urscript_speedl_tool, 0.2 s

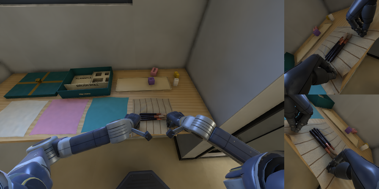R 156 561 269, 0 100 1, -33 -1 94, 0, tips 15 48 124, 23 52 126, 6 49 126, -12 47 121, -28 49 109. L -33 561 258, 0 100 0, -30 1 -95, 0, tips 16 -46 125, 22 -52 126, 7 -47 125, -12 -47 122, -28 -49 109. Base. Camera 1416, 0 74 67, 100 0 0

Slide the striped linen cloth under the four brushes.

speedl(in_tool([0.009, -0.032, -0.003, 0.00, 0.00, 0.00]), a=5) # right
rq_move(255) # right
set_thumb([0.000, 0.000, 0.000]) # right
set_index([0.000, 0.000, 0.000]) # right
set_middle([0.000, 0.000, 0.000]) # right
set_ring([0.000, 0.000, 0.000]) # right
set_little([0.000, 0.000, 0.000]) # right
speedl(in_tool([0.009, 0.038, 0.000, 0.00, 0.00, 0.00]), a=5) # left
rq_move(255) # left
set_thumb([0.000, 0.000, 0.000]) # left
set_index([0.000, 0.000, 0.000]) # left
set_middle([0.000, 0.000, 0.000]) # left
set_ring([0.000, 0.000, 0.000]) # left
set_little([0.000, 0.000, 0.000]) # left
set_base([0.000, 0.000, 0.00])
